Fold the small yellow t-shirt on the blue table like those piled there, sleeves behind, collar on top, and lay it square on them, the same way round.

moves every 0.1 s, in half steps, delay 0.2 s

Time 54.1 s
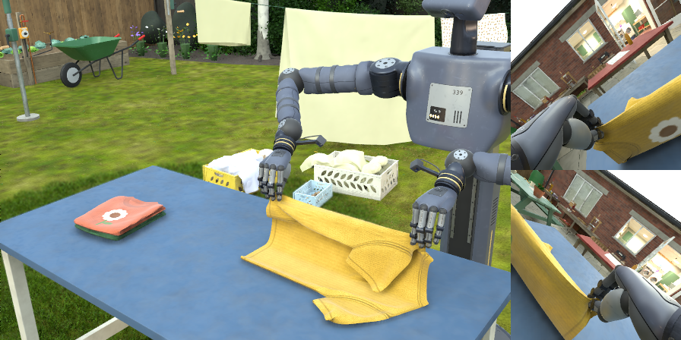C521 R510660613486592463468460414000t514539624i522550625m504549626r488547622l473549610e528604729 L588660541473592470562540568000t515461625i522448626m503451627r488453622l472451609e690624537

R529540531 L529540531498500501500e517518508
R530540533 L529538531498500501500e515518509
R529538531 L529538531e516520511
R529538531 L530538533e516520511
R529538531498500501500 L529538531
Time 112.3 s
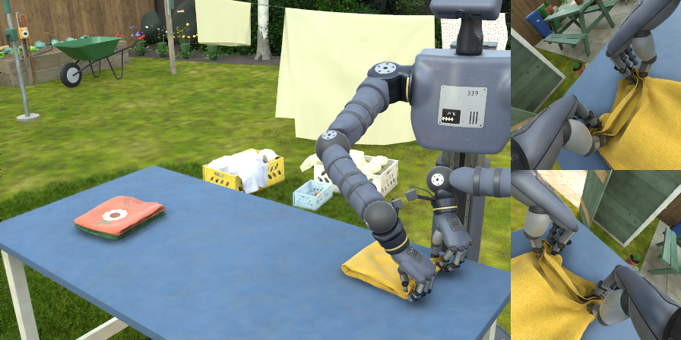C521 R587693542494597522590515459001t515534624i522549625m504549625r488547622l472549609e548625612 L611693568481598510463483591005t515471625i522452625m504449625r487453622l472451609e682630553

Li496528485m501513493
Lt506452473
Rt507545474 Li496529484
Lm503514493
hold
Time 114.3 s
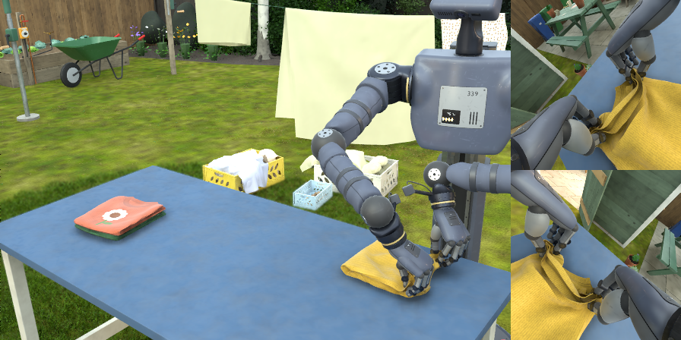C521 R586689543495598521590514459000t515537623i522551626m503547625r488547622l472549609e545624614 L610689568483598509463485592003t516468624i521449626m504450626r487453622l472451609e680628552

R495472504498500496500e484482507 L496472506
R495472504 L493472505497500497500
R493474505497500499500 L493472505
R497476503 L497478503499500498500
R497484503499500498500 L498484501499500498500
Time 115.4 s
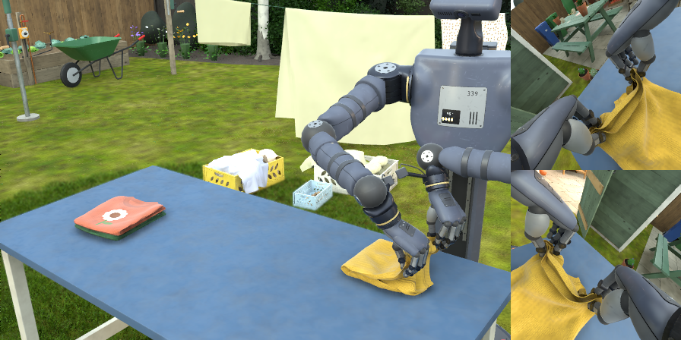C521 R584678545498598518590509458000t515537623i522551626m503547625r488547622l472549609e539619617 L608678570486599506462489592003t516468624i521449626m504450626r487453622l472451609e675624552

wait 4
R500502500 L502504499
R500504500 L504512498
R500506500 L505520496e504500498
R500508500 L504524494
R500508500 L504524494
R500508500 L505526496
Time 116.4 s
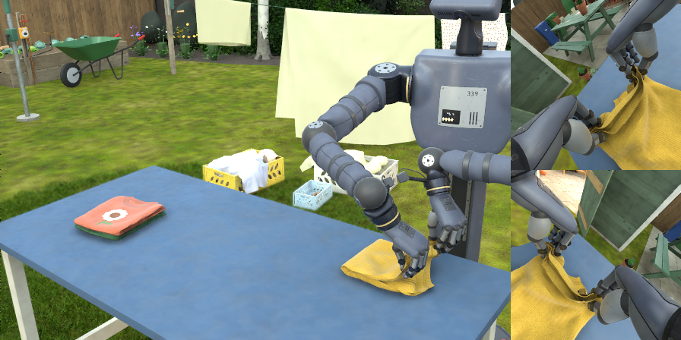C521 R584679545498598518590510458000t515537623i522551626m503547625r488547622l472549609e539620617 L609681569486599506462489592003t516468624i521449626m504450626r487453622l472451609e675625552

R500510500 L507526495
R498510501 L507526495
R498508501 L507526495
R498508501 L505524496
R500506500 L503520497
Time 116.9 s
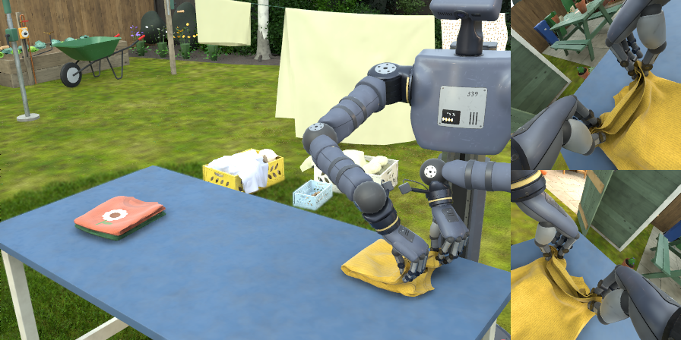C521 R584682545498598518591509459000t515537623i522551626m503547625r488547622l472549609e540621617 L610689568486599506462489592003t516468624i521449626m504450626r487453622l472451609e677627553

R500504500 L503514497
Lm501515491
L502504499
hold
hold
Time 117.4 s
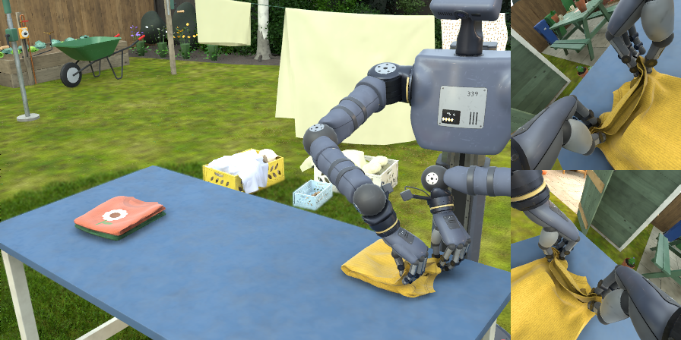C521 R584683545498598518590509458000t515537623i522551626m503547625r488547622l472549609e540622617 L611692567486599506462489592003t516468624i521449626m504450626r487453622l472451609e679629553

Rt506542475
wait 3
R504504500503500503500 L501504502505500507500t505457477i497524487m501511493r500497500l499497501
R510506502508500508500 L501508502510500513500t501480492i499503498m500493499r499485502l497486503
R519508505510500513500 L502506499508500508500t499510500i500477501m501478500r498469501l498473502
R522512506513498514500 L503502497500500500500t499523500i500471500m502471500r499471500l500472500
R520516506512498512500 L501502497497500497500t499529501i499474498m502478499r501482499
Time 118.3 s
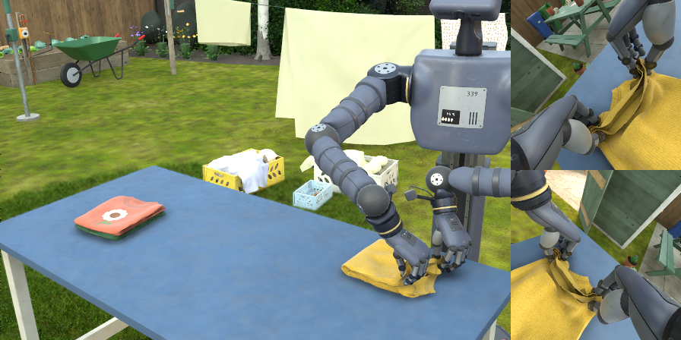C521 R585684545494597522590515459000t515537623i522551626m503547625r488547622l472549609e541621616 L611693567481598510463483591005t516465624i521445627m502445626r487445623l470443611e682630553

R518518505509500511500 L501502497498500496500t500525499i499484498m501484499r501490499l502491498
R515518504508502509500t507542475 L502502495498500496500t500516498i500494499m501486499r502489498l502493498
R514520503508500508500 L501502493t500501500i500499500m501488500r501488498
R512522503505500507500 L502502495497500499500t500494501m500490500r501494499e497492497
R511522504504500505500 L502502495497500499500i500501500m500493501r500501501
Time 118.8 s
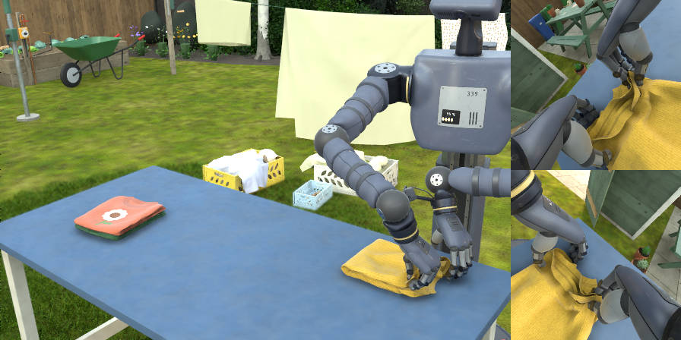C521 R590688547484594531588528461000t515538623i522551626m503547625r488547622l472549609e547621611 L612693566483598509462486592065t515497623i521416625m505417624r488417621l472416610e682630553

R508518503 L500502496499500498500
R504514500501500502500 L502502495499500498500t500497500m500497502
R498508496 Lm499498502
R498504495 L502502495499500498500m499499502
R494502492 L502502495m499499502
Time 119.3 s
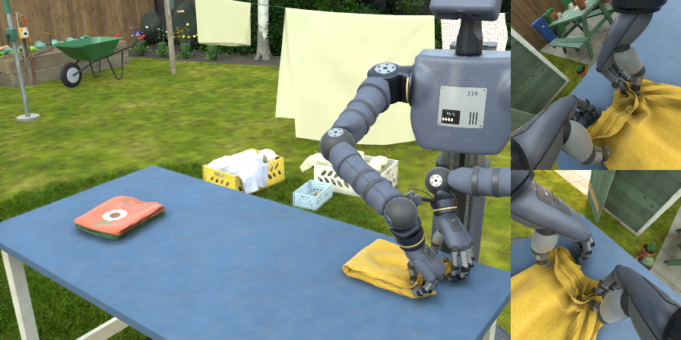C521 R592693548481592534587532462000t515538623i522551626m503547625r488546622l472549609e550623609 L612693565485599507462488592060t515490624i521417625m505413624r488416622l472414609e681629552

R491502489 L502502495m499499502
R489502485 L504502494500500500500m500499501
R489502485 L504502494t500499500
R489502485 Lm500498500
R487502486
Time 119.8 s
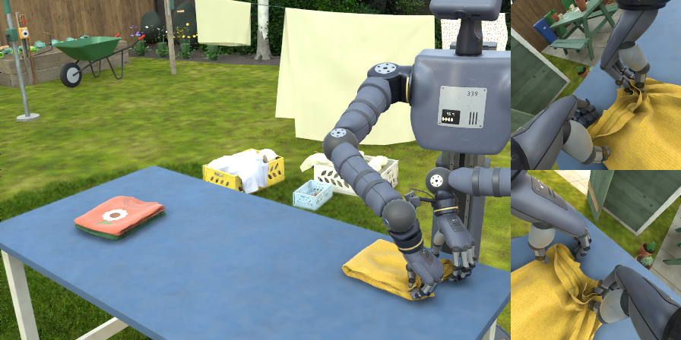C521 R590693545481592534587532462000t515538623i522551626m503547625r488546622l472549609e552623608 L613693564485599506462489592058t515489624i521417625m504416626r488416622l472414609e681628552

R488502488
R490502487
R491502489
R492502491 L500504500m499499500
hold
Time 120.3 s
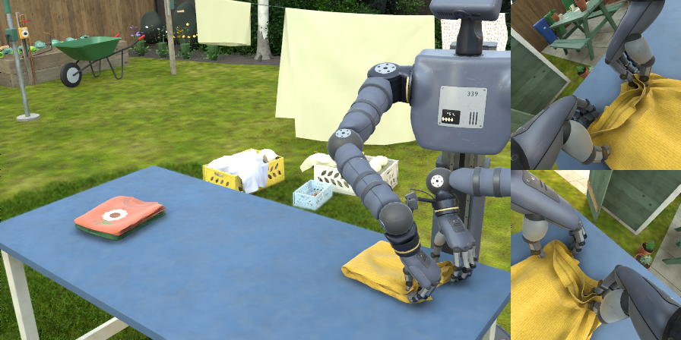C521 R588693542481592534587532462000t515538623i522551626m503547625r488546622l472549609e555623606 L613693564485599506462489592057t515489624i521417625m504416626r488416622l472414609e682628552

Lt499501500
L500502500
Lt500501500m500499501
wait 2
Rt506542476 Lm500500501
R501500497498500496500t505536481i497476488m502492495r499504501l499503501
R502498495496500495500t502514494i499499498m500509499r498515502l497513502e495496502
R502498495493498494500t500486501i499519500m500526502r499526501l499526501e491496504
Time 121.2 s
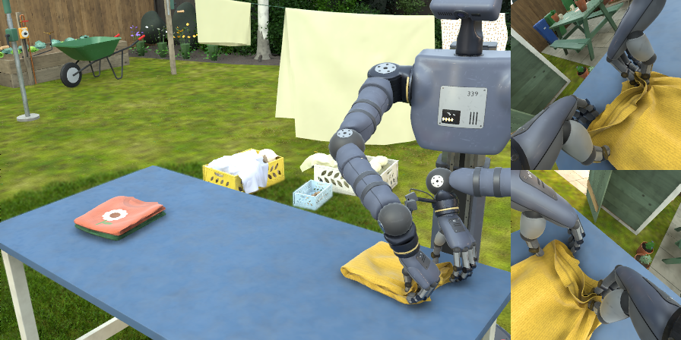C521 R587693541481592534587532462000t515538623i522552626m503547625r488546622l472549609e556623605 L613693564485599506462489592057t515489624i521417625m504417626r488416622l472414609e682628552

R502498495493498494500t500476502i500524499m501524501r499525500l501526499 Lm500499500
R503498497495500493500t500471502i499524498m502518500r502520498
R505500496494500492500t500480500i500513499m502516499r502517498l502508498
R505500496494500492500t500495500i500504500m501514499r502514498l501503499 L500502500
R503498497495500493500t500501500i500499500m501511499r501511499 L500500500
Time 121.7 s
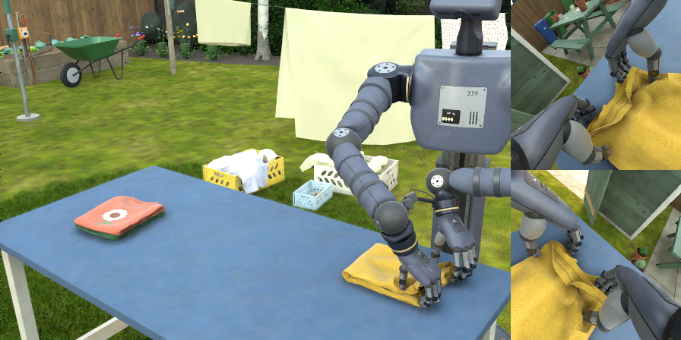C521 R588692540486595529588525461043t515516625i521577625m504572625r488574621l472578610e554622606 L613693564485599506462489592057t515489624i521417625m504417626r488416622l472414609e682628552

R503498497495500493500t500503500i500498500m500507500r500506500l500501500 L500500500500500500500
R505498496495500493500t500502500r499497501
R505496496495500493500t500508499i500498500m499500501r499491502l500498500
R503496497495500493500t501516498i500494500m499496501r499490501
R503496497493500494500t502525495i500489499m499492500
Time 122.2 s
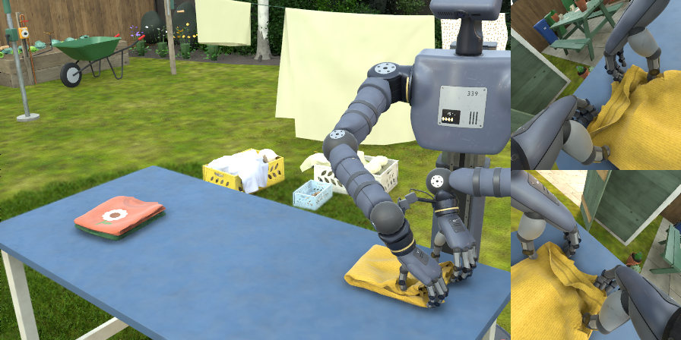C521 R589691538492597524590517460051t515515624i521578625m505585624r488584620l472580609e552624608 L613693564486599506462489592057t515489624i521417625m504417626r488416622l472414609e682628552

R505496496493500494500t502522494i500488498m500491499r500496500l500498500 Lm500500499
R503496497495500493500t501511497m500493499r500495500l500495500 L498498501
R503498497495500493500t499499501i500497500m500495500r500494500l500494500
R503494497t499494504i500501501r500494500l500494500 L500492500
R504488498t499493503r500495500l500496500 L500486500499502498500m500500501
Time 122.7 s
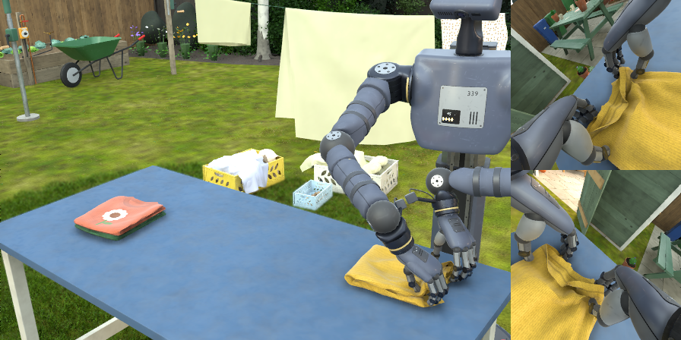C521 R590690537498598518591509459015t517540619i521565624m504575624r488573621l472575609e551625610 L613692564486599506462489592057t515489624i521417625m504417625r488416622l472414609e682628552

R503478497499500498500r500496500l500496500 L500478500
R505474496t499497501r500497500l500497500 L500472500
R505472496499500498500t500497501 L500470500497502499500
R505472498497500499500t500497501i500501501 L500470500
R505470496t500486501i500510501m500504501r500511500l500511500 L501470502499502498500
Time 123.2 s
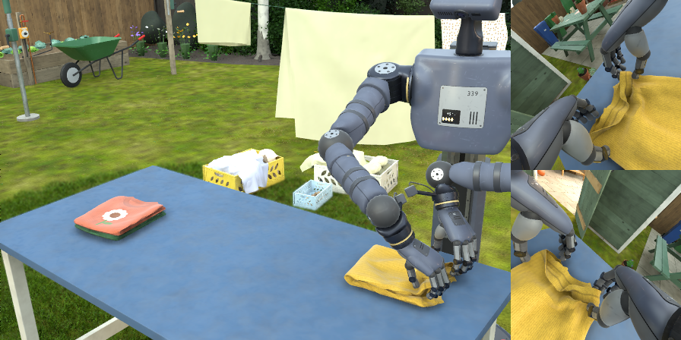C521 R591686536500599517591507459023t515532623i521566625m504573625r488566621l472568609e550624610 L613687563486599505463490592058t515489624i521417625m504417626r488416622l472414609e681626551

R505470496499500498500t500485501i500511501m500505501r500512500 L500470500499502498500e493478494
R505472496499500498500i500509500l500510500 L500470500e490466491
R503474497r500504500 L498472501499502498500e487458490
R504478498499500498500 L498476501499502498500e490468493
R502484499 L501482502
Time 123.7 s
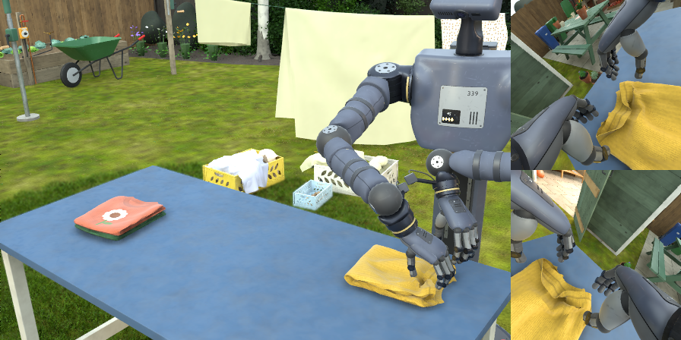C521 R593678535501599515591505459045t515517625i521577626m504577625r488577621l472579609e548621610 L613679564488599504464492593058t515489624i521417625m504417626r488416622l472414609e680620549

R502492499 L503492501499500498500
hold
hold
hold
R493498499497504499500t500504500i500496500m500496500r500497500l500497500 L495498493498504501500t500496500i500504500m500505500r500504500l500505500
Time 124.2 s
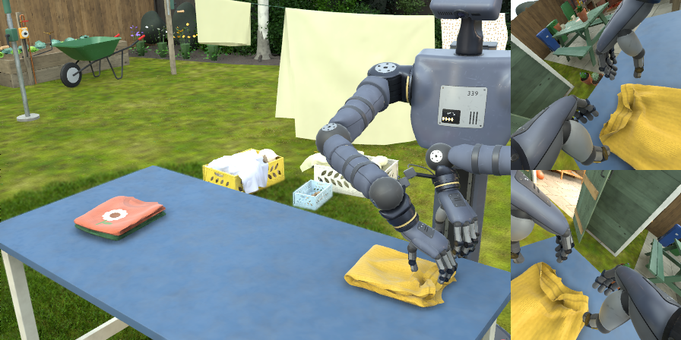C521 R593675535502599515591505459047t515516625i521578625m504577625r488578621l472580609e548619610 L613676564489599504465493593058t515489624i521417625m504417626r488416622l472414609e679616548

R485498496497508499500t500510499m500497500 L489496485497508499500t500495500i500505500r500505500l500506500
R474496492497512499500t500503500i500497500m500497500e484492509 L484494474495510498500i500505500m500506500l500506500
R468494488495516498500t500510498i500495499m500497499 L479494468495514498500t500496500i500505500m500506500r500505500l500505500
R460494485494520496500t500497500i500499500m500499500 L474492461495518498500t500496500i500505500r500505500
R458492484494522496500 L472492456492522497500t500496500
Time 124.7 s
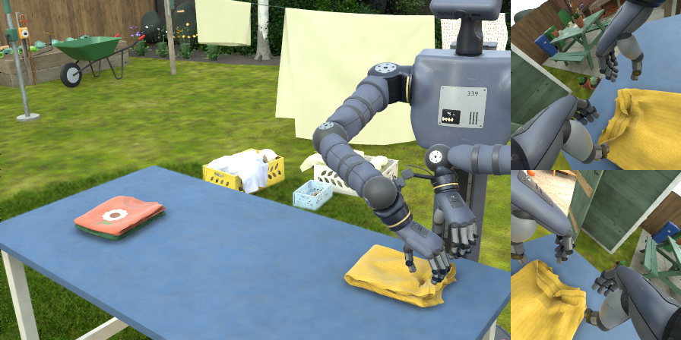C521 R589674533504599513588503452037t515522624i521574625m504574625r488575621l472577609e546619611 L610675559490600502471496596048t515485624i521422625m504422626r488421622l472421609e678614548

R455492483492522497500 L471490454491522495500m500502500e494470496
R455492483492522497500i500501500 L472492456492522497500t501488498i500506499m500504499
R453494483492522497500 L470490456492522497500t500499500i501500500m500500499
R455494483492522497500 L472492456492522497500i500499500m500499500
R455492483494524496500 L471490454492522497500
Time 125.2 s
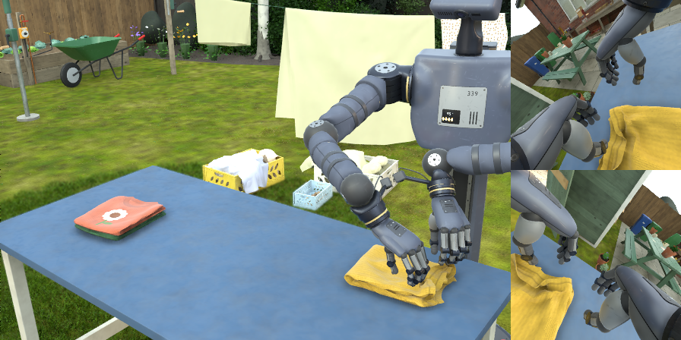C521 R577672528509599505576496435039t515520624i521573625m504573625r488575621l472577609e540619616 L602673547494600497491503600033t516476624i521429625m504428625r488425622l472423609e677608547

R456492484494524496500 L471492454492520497500
R456492484492522497500 L472492456492520497500e496484500
R456492484492522497500 L470490456492522497500e496484500
R455492483492522497500 L470490456492522497500e496484500
R457494482492522497500 L472492456492520497500
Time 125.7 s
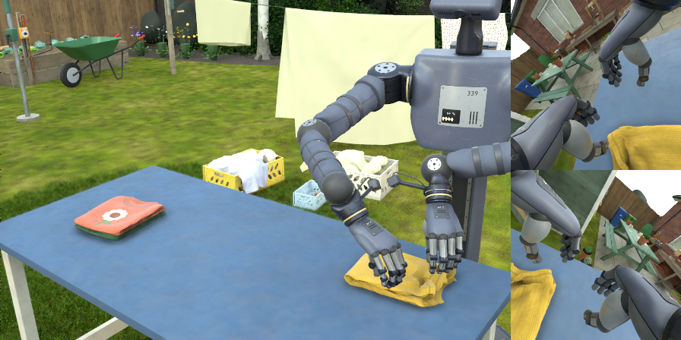C521 R565670523512599496560489421039t515520624i521574625m504573625r488575621l472577609e536619620 L594671534496599491511510599038t515480624i521426625m504426625r488425622l472423609e676605547

R460494485494520496500 L475492458493518499500
R466494487495518498500 L480494465493516499500
R474496492495514498500 L484494474495514498500
R484496494497510499500 L488496483497510499500
R492498497 L494498492498504501500
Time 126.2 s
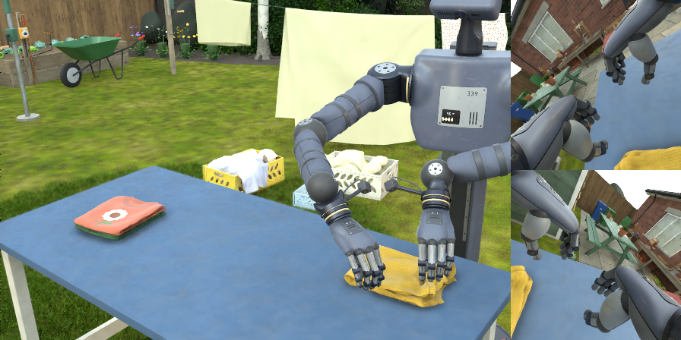C521 R555669518514598487544482412039t515520624i521574625m504573625r488575621l472577609e534619623 L588669523497599485529515594038t515480624i521426625m504426625r488425622l472423609e675602547

hold
hold
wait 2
B500500497
B500500491
B500500483
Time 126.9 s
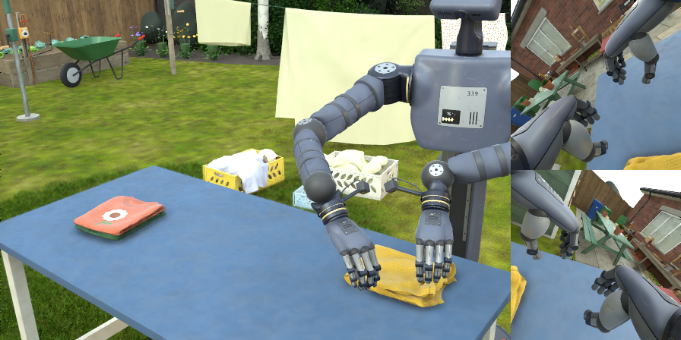C521 R553668518514598486541482411039t515520624i521574625m504573625r488575621l472577609e533619624 L586668522496599484532516593038t515480624i521426625m504426625r488425622l472423609e674602547

B500500476
R497500503 B500500470
B500500464
R498500501 L498500501 B500500458
R498500501 B500500453
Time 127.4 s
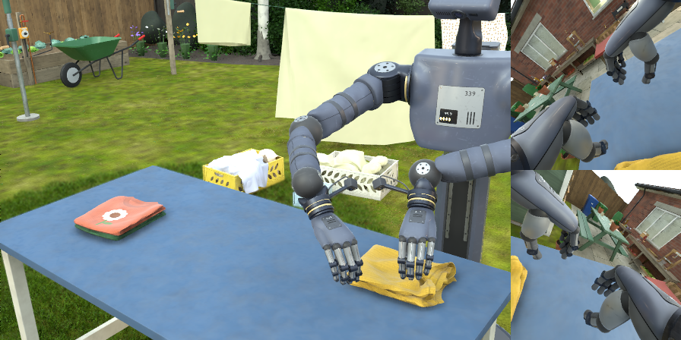C521 R543668525513598485535482408039t515520624i521574625m504573625r488575621l472577609e531619632 L577668527495599484538516591038t515480624i521426625m504426625r488425622l472423609e666602546

L499498503 B500500448
R499500503 L499498503 B500500443
B500500437
L499500503 B500500433
B500500430
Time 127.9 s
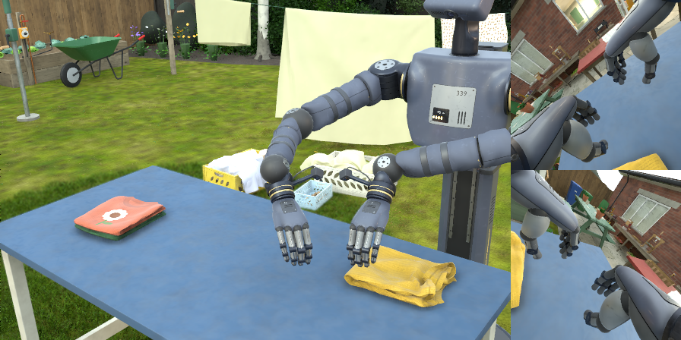C521 R519668548510598483517482403039t515520624i521574625m504573625r488575621l472577609e527619656 L552668543492599485554516582038t515480624i521426625m504426625r488425622l472423609e643602546

B500500426
B500500423
B500500421
R501498502498500501500 B500500419
B500500417
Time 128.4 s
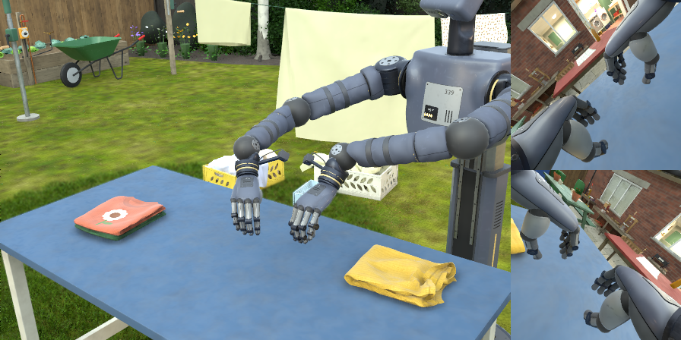C521 R492668590505598481490482402039t515520624i521574625m504573625r488575621l472577609e529619691 L522668576489599488575516564038t515480624i521426625m504426625r488425622l472423609e611602554

R501500502 B500500416
R501500502 B500500416
B500500416
B500500416
B500500418
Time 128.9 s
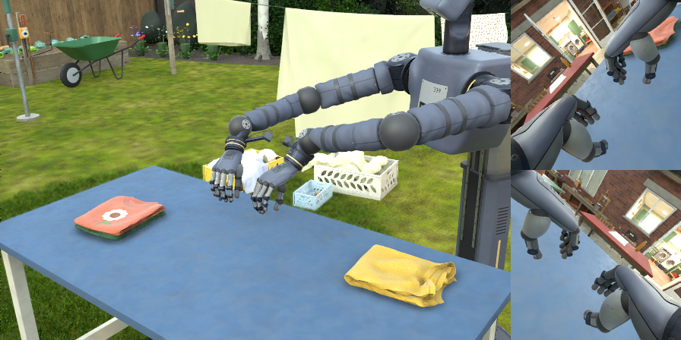C521 R476668644498598480460481410039t515520624i521574625m504573625r488575621l472577609e543620729 L501668621486599492591516538038t515480624i521426625m504426625r488425622l472423609e579602572

B500500420
B500500422
B500500425
B500500429
B500500432
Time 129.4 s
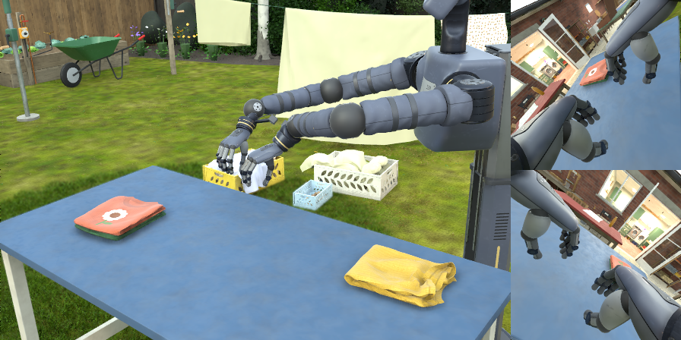C521 R478668700492598481435481427039t515520624i521574625m504573625r488575621l472577609e568620760 L495668670484599497598516508038t515480624i521426625m504426625r488425622l472423609e554602600

B500500436
R499500498 B500500441
B500500447
B500500452
B500500457
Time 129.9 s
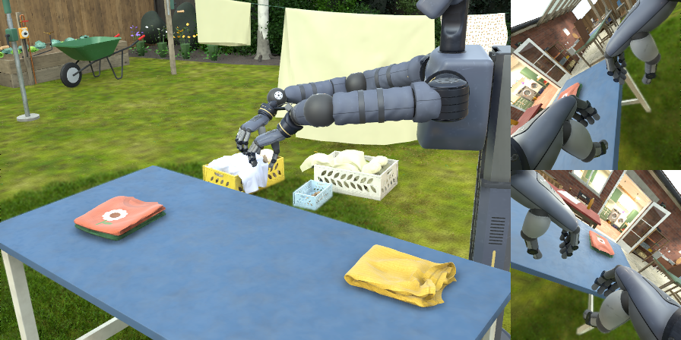C521 R492668743488598484418481446039t515520624i521574625m504573625r488575621l472577609e594620779 L501668710484599501597516483038t515480624i521426625m504426625r488425622l472423609e540602627

R499498498 L499500498 B500500463
Re498492501 B500500469
L498500496 B500500475
R499500498 B500500482
R498500496 L498500496 B500500489
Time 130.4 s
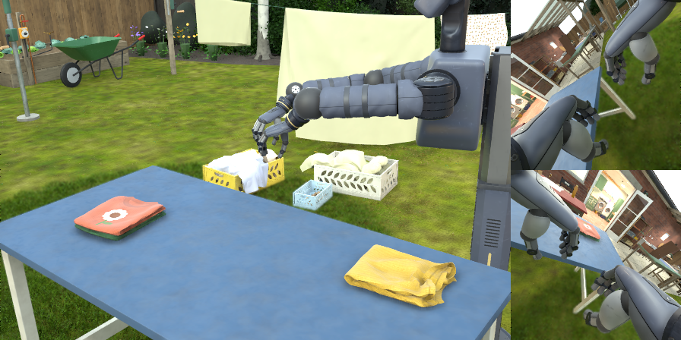C521 R506668767486598486411481459039t515520624i521574625m504573625r488575621l472577609e612619786 L510668734484599503593516468038t515480624i521426625m504426625r488425622l472423609e536602646

hold
hold
hold
hold
hold
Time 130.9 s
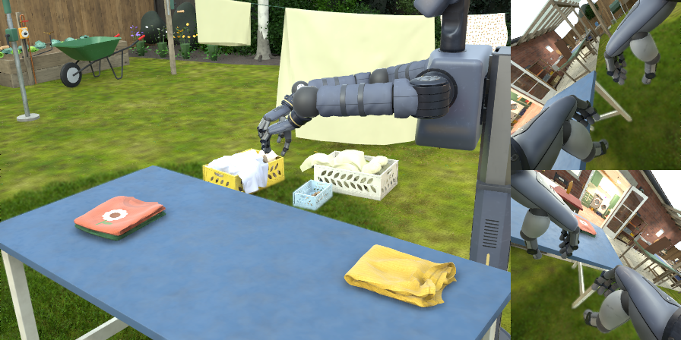C521 R510668772485598487409481462039t515520624i521574625m504573625r488575621l472577609e617619788 L512668738484599504592516465038t515480624i521426625m504426625r488425622l472423609e535602650

hold
B503500500
B508500500
B515500500
B522500500
B529500500
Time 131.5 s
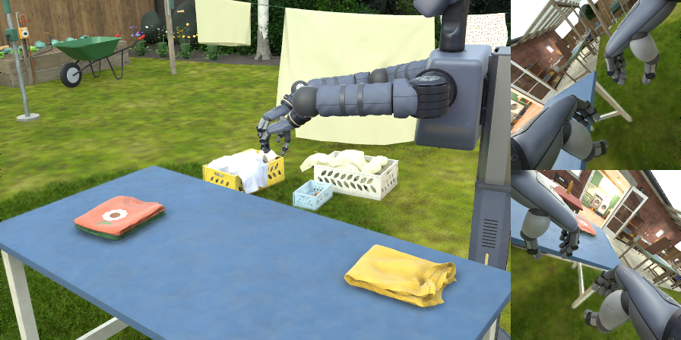C521 R509668772485598487409481462039t515520624i521574625m504573625r488575621l472577609e615619789 L511668739484599504592517465038t515480624i521426625m504426625r488425622l472423609e534602650

B534500500
B539500500
B545500500
B550500500
B554500500
